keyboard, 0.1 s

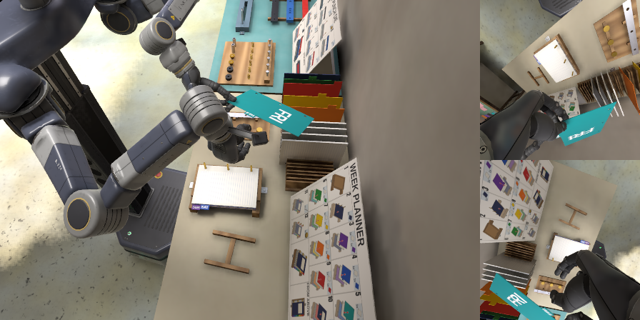R -13 600 459, 40 52 75, -24 85 -46, 29, tips 15 25 124, 23 68 125, 7 69 125, -10 40 66, -21 39 59. L -52 595 579, 95 27 -13, 30 -87 39, 0, tips 14 -42 124, 26 -52 125, 3 -53 125, -10 -43 56, -22 -41 51. Base. Camera 956, -4 84 55, 100 5 0

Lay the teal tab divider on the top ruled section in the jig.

R> d6 r9 w8 e1 L> w1
